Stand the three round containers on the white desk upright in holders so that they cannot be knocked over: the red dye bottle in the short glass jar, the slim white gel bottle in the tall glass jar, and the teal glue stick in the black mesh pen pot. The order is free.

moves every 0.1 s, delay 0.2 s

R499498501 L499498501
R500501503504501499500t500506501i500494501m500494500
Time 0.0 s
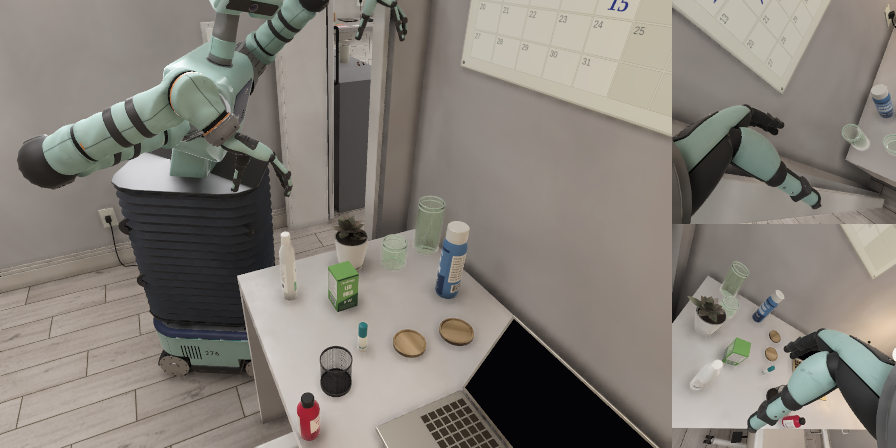C533 R464595425500600500600500495081t513490603i518589604m503590605e373579420 L525542511500600500400500505081t513510603i518411604m503411605e483526580

R502506505510502498500t500511501i500489501m500488500
R502508506514503497500t500511501i500488501m500488500 L498499502
R502508506516504496500t500512500i500489500m500488500
R502508506516504496500t500511500i500489500m500488500
R502508506516504496500t500512500i500489500m500488500
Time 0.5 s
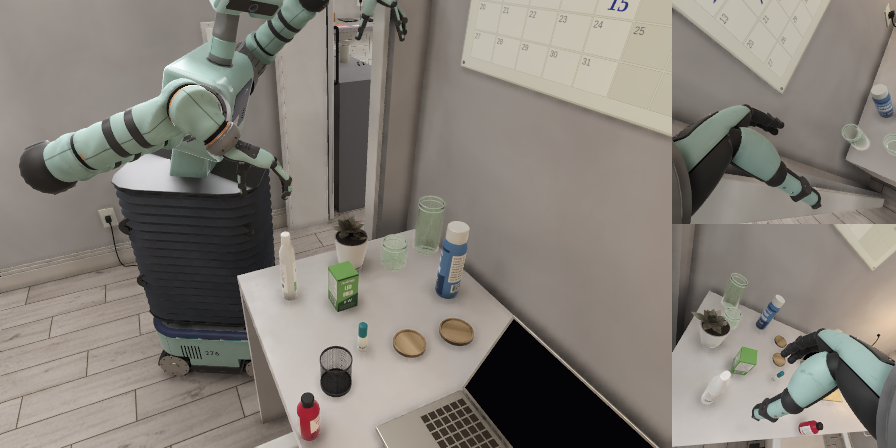C533 R466598428504598519599497490063t513502605i518576606m503577605e372583420 L525542511500600500400500505081t513510603i518411604m503411605e483526580

R502508505516504496500t500502500i500500499m500499500
R502507505516504496500t501513499i500494499m500497499
R501507505516504496500t500501500i500497500m500497500
R501508505517504496500t500504500i500495500m500495500
R501508505517504496500t500504499i500497500m500498500
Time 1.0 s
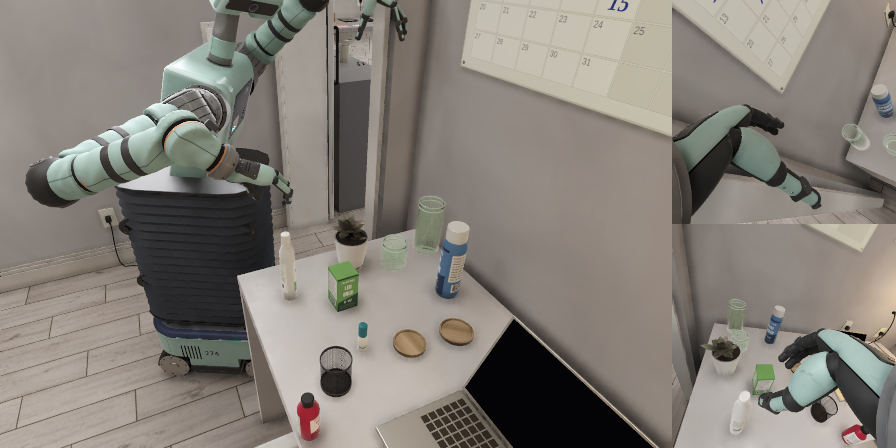C533 R467603431514587548598495481039t513515604i518566605m503568605e370592423 L525542511500600500400500505081t513510603i518411604m503411605e483526580

R501508504516504496500t501519496i500489498m500495499
R501508504516504496500t499500500i500500501m500499500
R501508505516504496500t499496501i500502501
R501509505516504496500t499490502i500505501e501524510
R501509505516504496500e502525511
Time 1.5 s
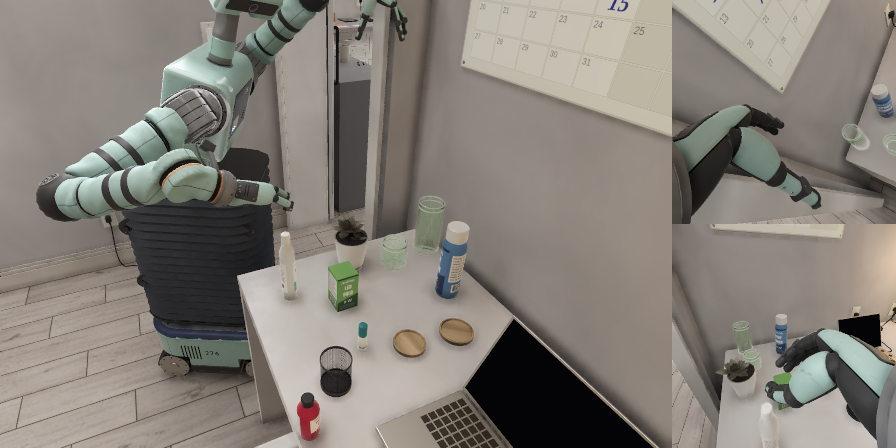C533 R469608434525566571596495472030t513520604i518562606m503563605e368603428 L525542511500600500400500505081t513510603i518411604m503411605e483526580

R501510505516503496500
R501510505516503497500
R502511505516504497500
R501513505516504496500
R501513505512503497500
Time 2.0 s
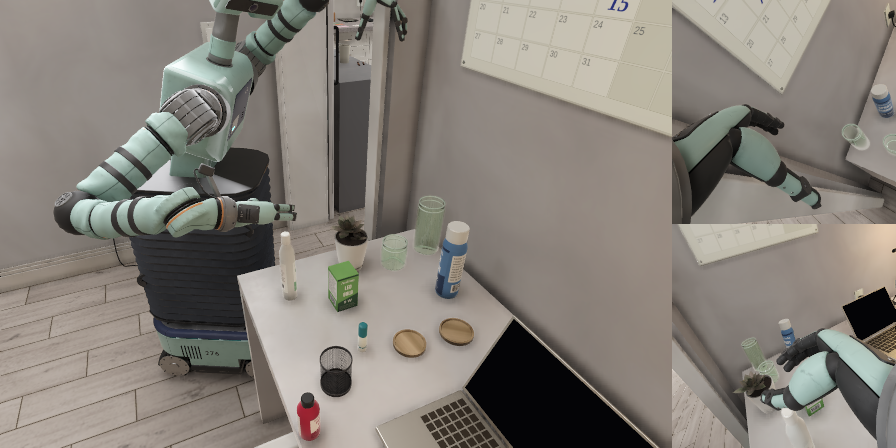C533 R471614437534539586593498464036t512515605i518564605m503564605e368616435 L525542511500600500400500505081t513510603i518411604m503411605e483526580

R500513504507502499500
R500510503503501499500
hold
hold
hold
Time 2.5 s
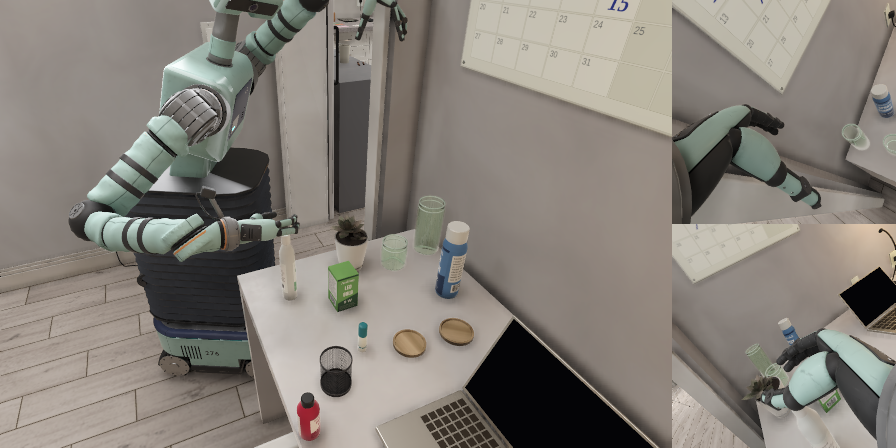C533 R471620438538526589592500461036t512515605i518564605m503564605e369623441 L525542511500600500400500505081t513510603i518411604m503411605e483526580

hold
hold
R498497501
hold
R498497501
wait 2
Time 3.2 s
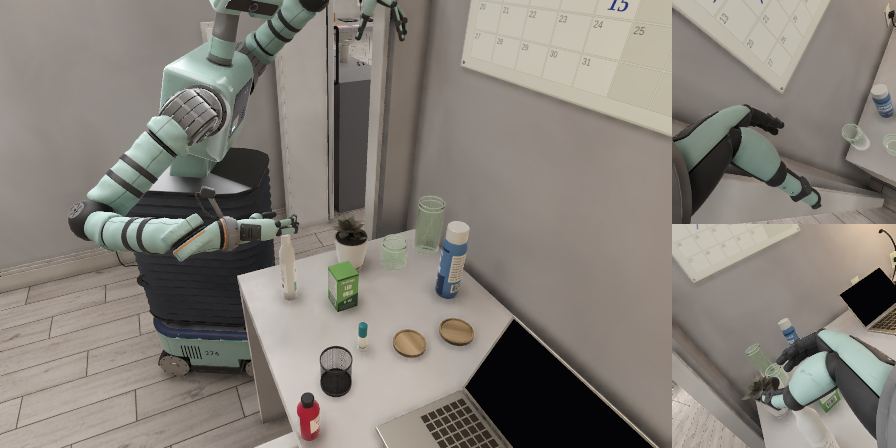C533 R471620438538526589592500461036t512515605i518564605m503564605e368622441 L525542511500600500400500505081t513510603i518411604m503411605e483526580

R500508501t500504500i500497500m500498500
R501518501t500505500i500495500m500495500
R501522501500500501500t500503500i500499500m500499500
R500523501t501507499i500496500m500498500
R499520500500500500500t500503500m500498500
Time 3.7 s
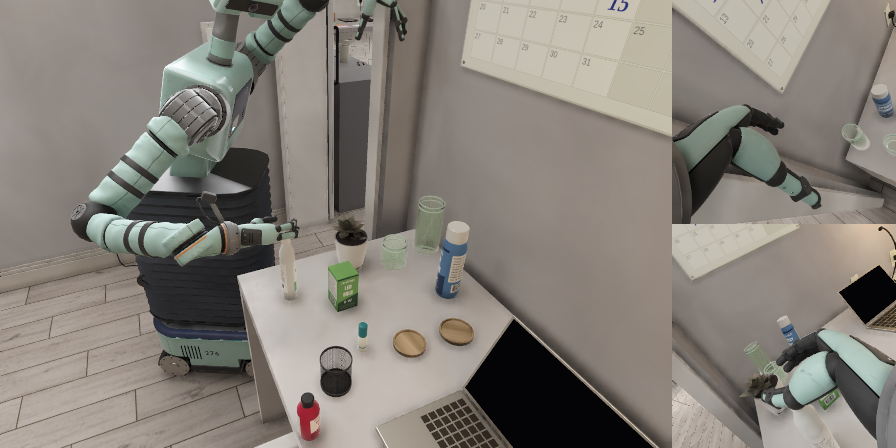C533 R471625438538526589592500461030t512518605i518560605m504561605e369625443 L525542511500600500400500505081t513510603i518411604m503411605e483526580

R499513501t500505500i500494500m500492500
R499506501t500504500i500494500m500495500
Rt500504500i500494500m500495500
Rt500501500i500498500m500499500
Rt501508498i500495498m500498499
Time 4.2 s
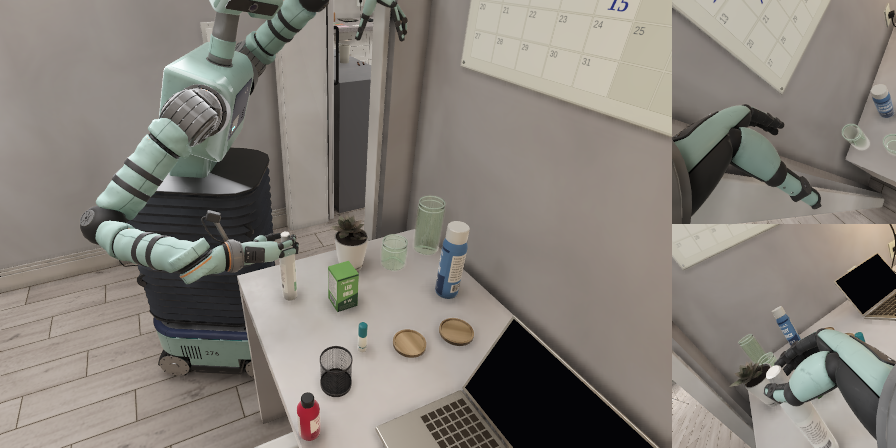C533 R471633438538526589592500461020t513523605i518555606m504556605e370629445 L525542511500600500400500505081t513510603i518411604m503411605e483526580

Rt501515495i499491496m500496498
Rt502519494i499489496m500494498
R499497501t501517494
R499489501t501517494i500488496m500494498
R500479501t502517494
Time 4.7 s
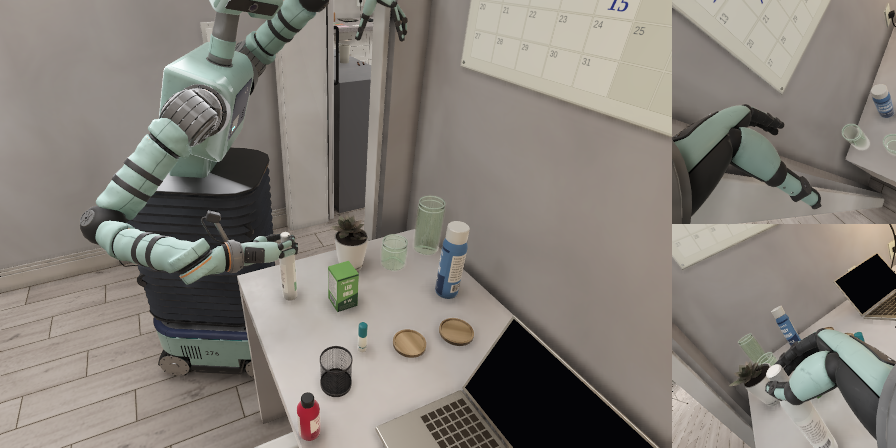C533 R471633438538526589592500461015t513526604i517553605m503554605e370628445 L525542511500600500400500505081t513510603i518411604m503411605e483526580

R501468502500499500500m500493498
R503460503
R507456505500499500500
R512455508500498500500e510484476
R516458510500498499500e515487476
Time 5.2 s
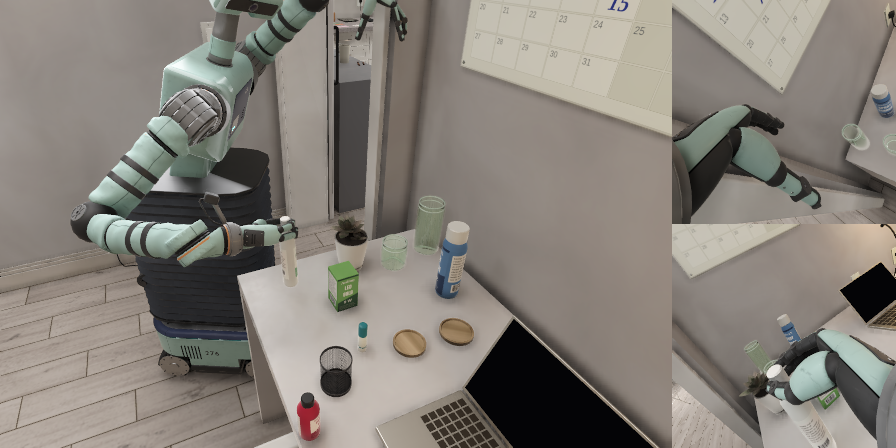C533 R473618439537526589592501462015t513526604i518553605m503554605e370620437 L525542511500600500400500505081t513510603i518411604m503411605e483526580

R520462512501498499500e518484474
R523467514e522483474
R526471515500499499500
R529474517500498499500
R533477519
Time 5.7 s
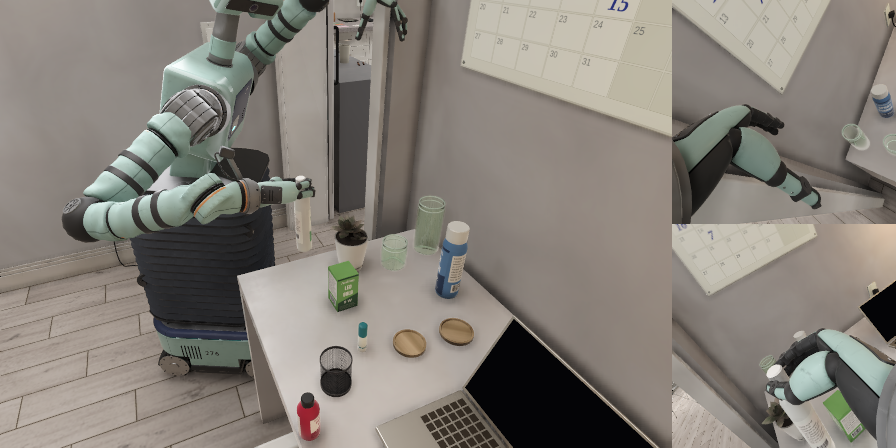C533 R484598445533526591594501465015t513526604i518553605m503554605e380610423 L525542511500600500400500505081t513510603i518411604m503411605e483525580

R537481521500499500500
R539484522500498500500
R541487523
R543490524500499499500
R544492525500498499500
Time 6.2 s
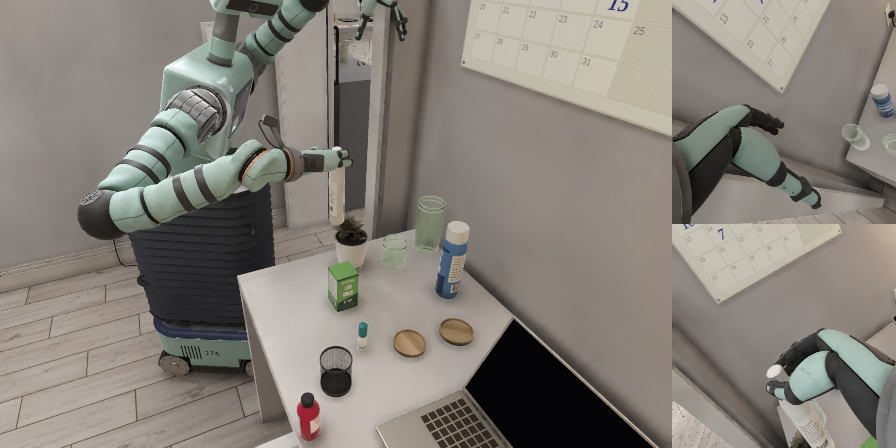C533 R502589454529526592595501469015t513526604i518553605m503554605e397600412 L525542511500600500400500505081t513510603i518411604m503411605e483525580

R544494524500498500500
R543495523500499500500
R542495522499499500500
R541495521
R541496521500500499500
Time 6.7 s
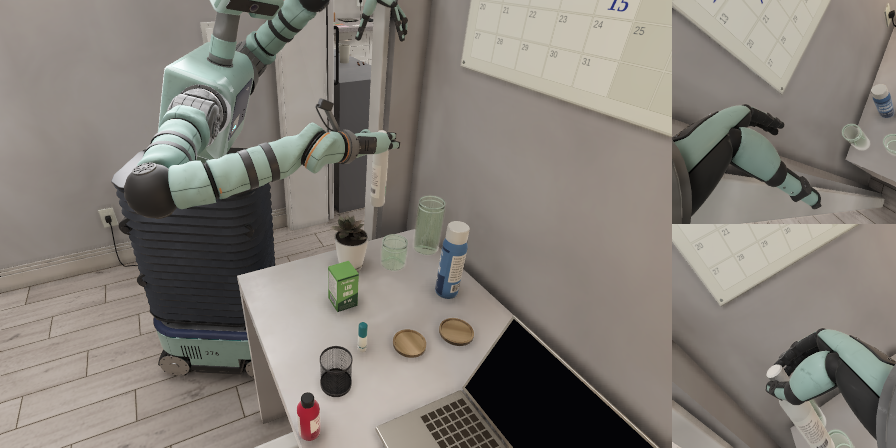C533 R529585469525525593597501474015t513526604i518553605m503554605e430582408 L525542511500600500400500505081t513510603i518411604m503411605e483525580

R542497523500499499500
R544498525499498500500
R541501524
R535505523
R524509517500500500500 L498498501
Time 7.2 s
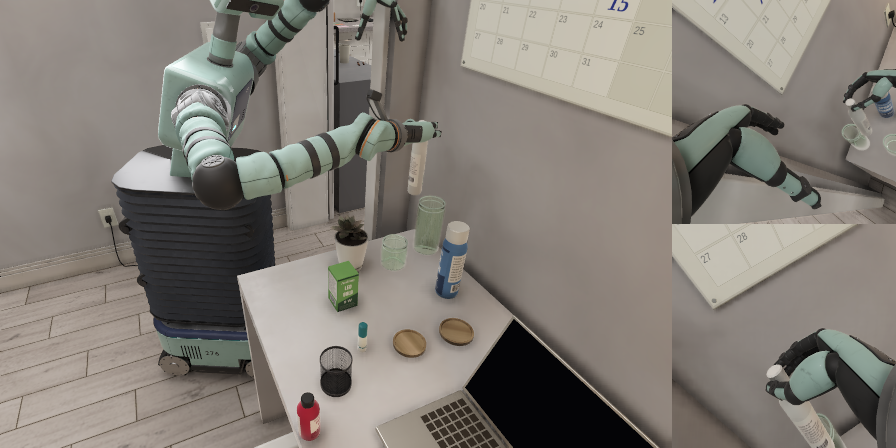C533 R553584480522526594597500477015t513526604i518553605m503554605e456587416 L525542511500600500400500505081t513510603i518411604m503411605e483525580

R514511511
R505508506
R501502503499500500500
Rm501493496
hold
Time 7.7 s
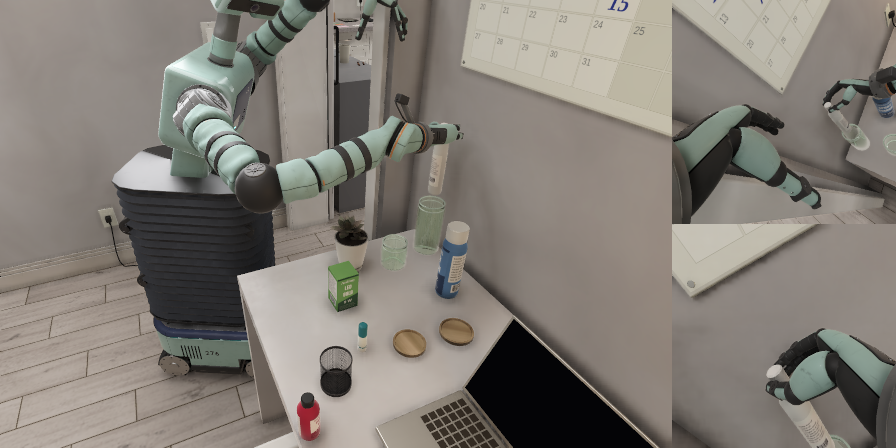C533 R563589486522526594597500477015t513526604i518553605m503554605e464592421 L525542510500600500400500505081t513510603i518411604m503411605e483525580

hold
hold
R497508502
R496519504499500499500
R497529504
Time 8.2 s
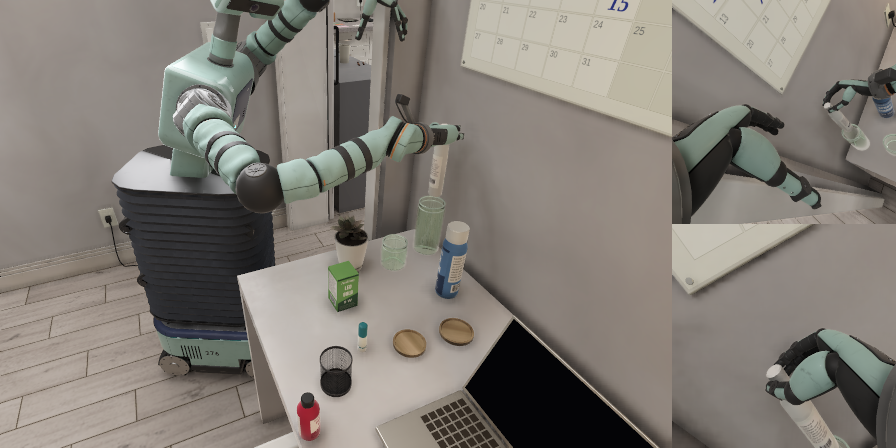C533 R563589486522526594597500477015t513526604i518553605m504554604e464592421 L525542510500600500400500505081t513510603i518411604m503411605e483525580

R498536502499500500500
R499540501
R499541502
R499541502
R498540502
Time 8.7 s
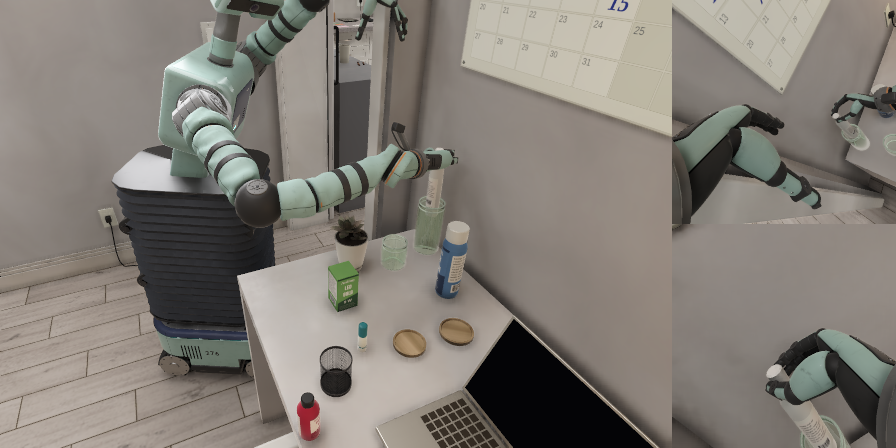C533 R562609487522527594597500478015t513526604i518553605m504554604e462605423 L525542510500600500400500505081t513510603i518411604m503411605e483525580

R499535501
R499529501
R498521501
R498513501t501513496i499492498m500495499
R499505501t500504499i500497500m500498500
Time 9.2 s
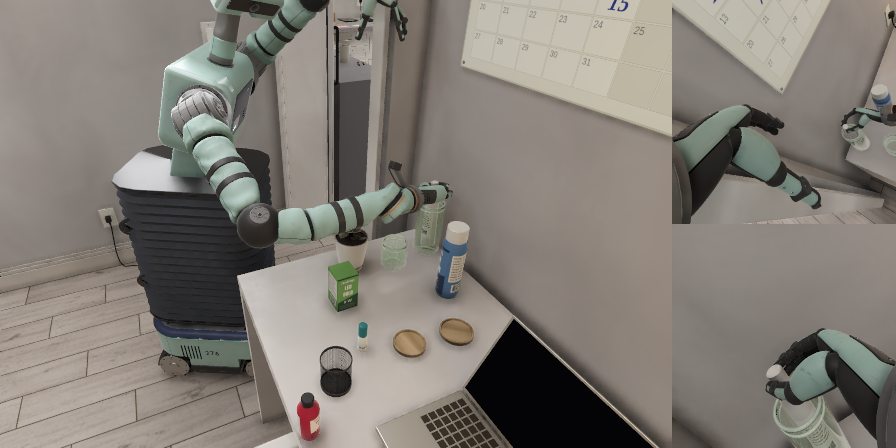C533 R562630487522527594597500478015t513526604i518553605m504554604e459620430 L525542510500600500400500505081t513510603i518411604m503411605e483525580

R499500501t500499500i500501500m500501500
R499499501
Rt500498499i500502499m500502499
Rt500498500i500502500m500502500
Rt500497500i500503500m500503500
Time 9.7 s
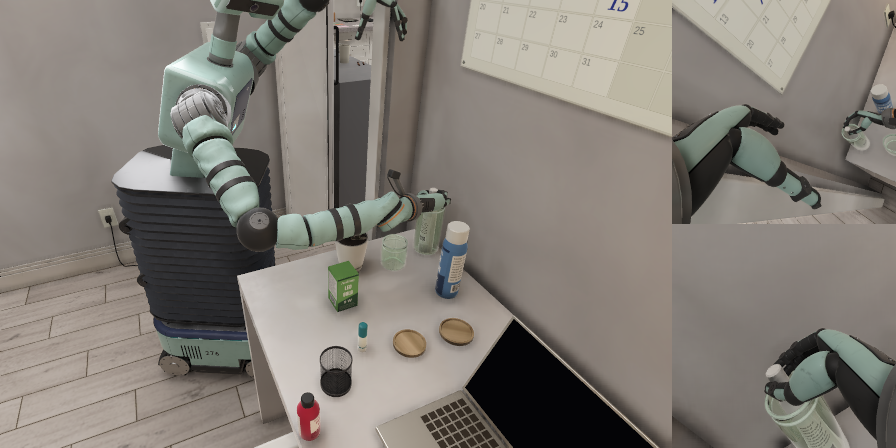C533 R562632487522527594597499477018t513524604i518554605m504555605e459621431 L525542510500600500400500505081t513510603i518411604m503411605e483525580

Rm500502500
Rt500497500i500502500m500501500
Ri500502500m500501500
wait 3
R499488501
R499478501t500496500i500503500m500504500
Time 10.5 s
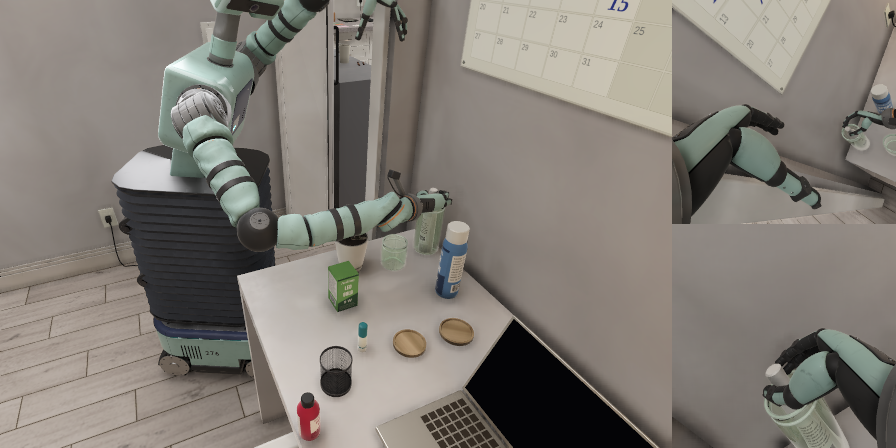C533 R562632487522527594597500477026t513520604i518559605m504559605e459621431 L525542510500600500400500505081t513510603i518411604m503411605e483525579

R496473497497500500500i500504500
R493473492495500501500
R488478482493501502500
R483485472490501503500e486468478
R478493464487501504500
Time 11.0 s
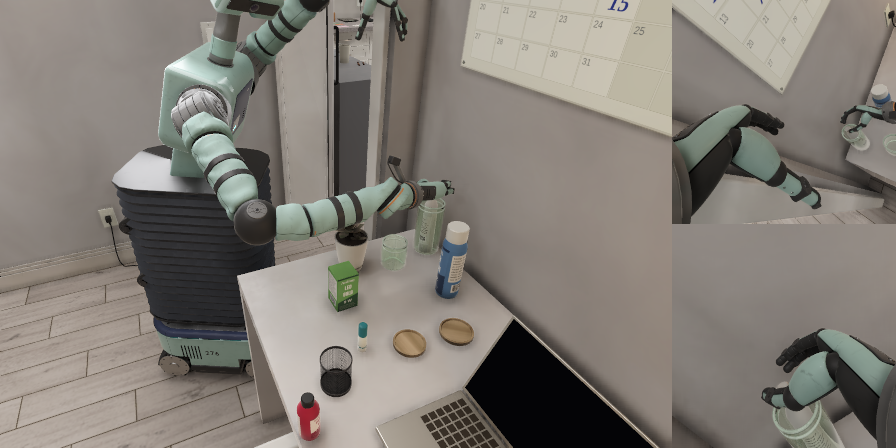C533 R560622484522532592597499477034t513517604i518563605m504563605e458608422 L525542510500600500400500505081t513510603i518411604m503411605e483525579

R475498459485502505500
R475501458484502506500
R476503460483502506500
R477505462482502506500
R478506463482501506500
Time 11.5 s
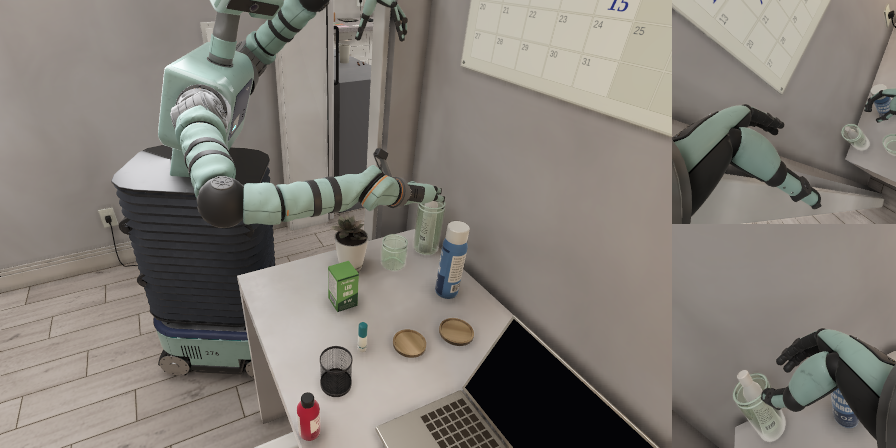C533 R548621462521557579596502473034t513516604i518563605m504563605e444589411 L525542510500600500400500505081t513510603i518411604m503411605e483525580

R478507463483501506500
R478507463483502505500
R478506464482502505500
R478506465482502506500
R478508464483502506500
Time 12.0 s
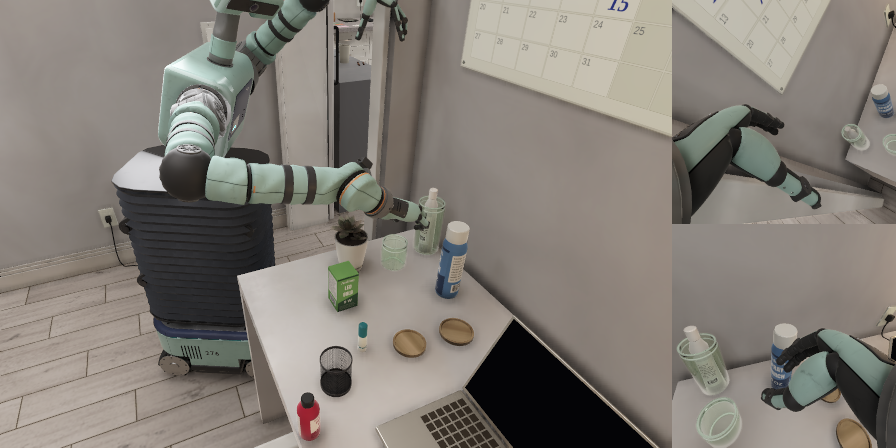C533 R536627440516582555595502469034t513516604i518563605m504563605e434573409 L525542510500600500400500505081t513510603i518411604m503411605e483525580

R477509463483502506500
R477510462483502506500
R477512462483502506500
R477516462483502505500
R477520464484502505500
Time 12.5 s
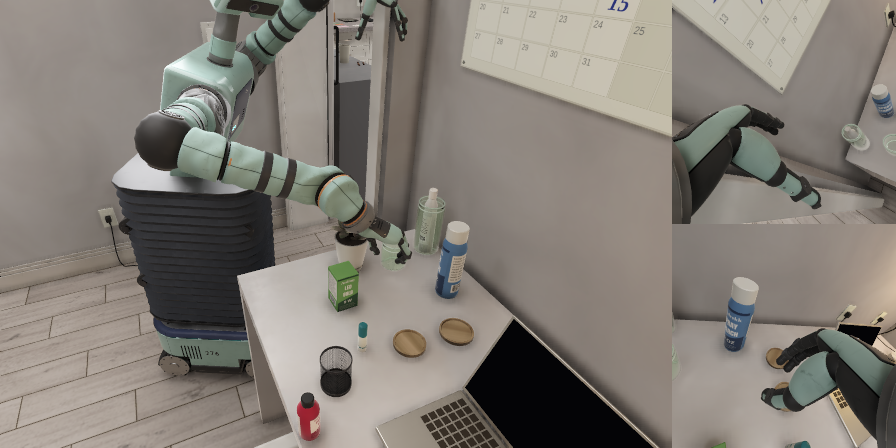C533 R524633418508596526594502465034t513516604i518563605m504563605e429562410 L525542510500600500400500505081t513510603i518411604m503411605e483525580

R481522470487502504500
R486523477490502503500
R491521486494501502500
R495516495497500501500
R497508499
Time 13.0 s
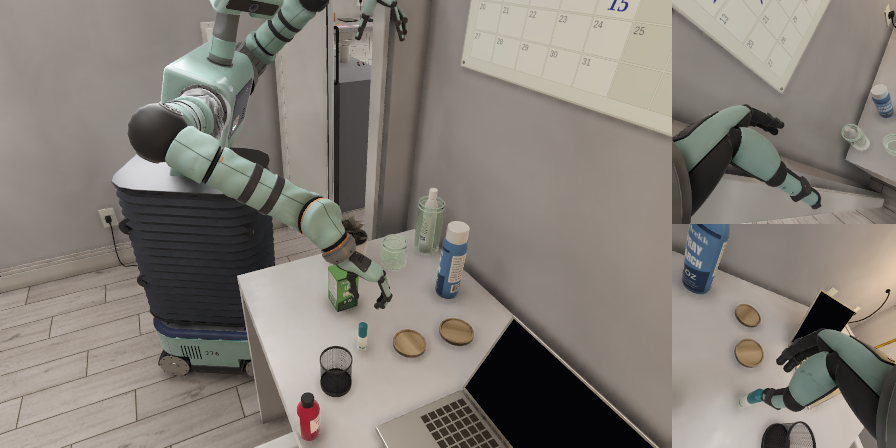C533 R514646400501600502592500461034t513516604i518563605m504563605e429564410 L525542510500600500400500505081t513510603i518411604m503411605e483525580

R499500501499500500500
hold
R499498502
hold
R499499501t500502500i500498500m500498500
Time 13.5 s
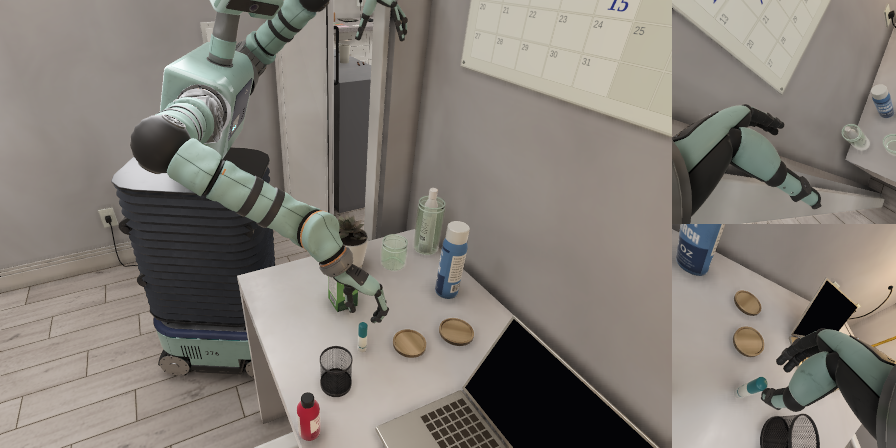C533 R513649399500600500592500461034t513516604i518563605m504563605e429565409 L525542510500600500400500505081t513510603i518411604m503411605e483525580

R499504500t500505500i500495500m500496500
R499510500500501500500
R499514501t500500501i499500500m500501500
R499514501t500504499i500498499m500499500
R499511501t500501500i500498500m500499501
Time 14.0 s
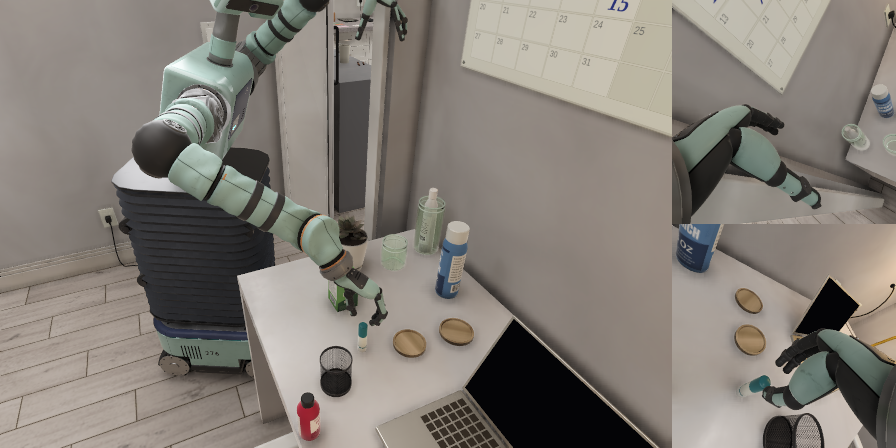C533 R513653399500600500592500461026t513520604i518559605m504559605e429570408 L525542510500600500400500505081t513510603i518411604m503411605e483525580

R499508501t500505500i500494500m500492501
R499504501i500494501m500491501
Rt500503500i500496500m500495500
Rt500504500i500495500m500496499
Rt500504500i500497500
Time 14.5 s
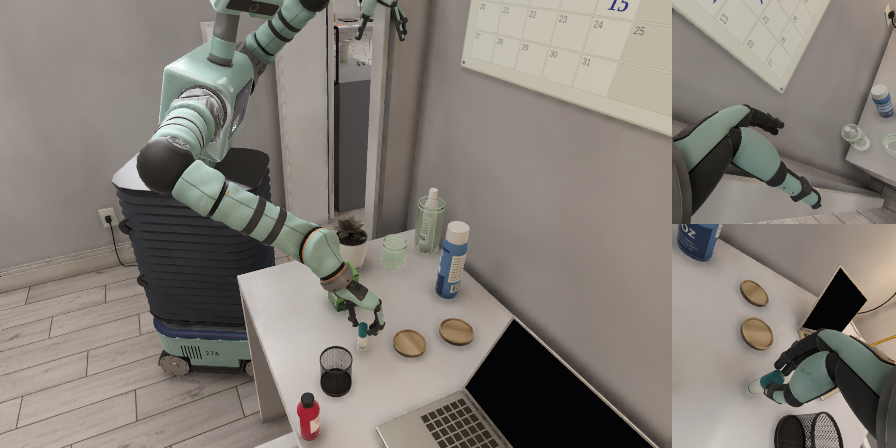C533 R514659399500600500592500461017t513524604i518554605m504553606e429574408 L525542510500600500400500505081t513510603i518411604m503411605e483525580

Ri500495500m500495500
Rt500499500i500500499m500495500
Rt500505499i500496499m500499500
Rt501513496i499492497m500499498
Rt501517495i499491497m500498498
Rt501515495
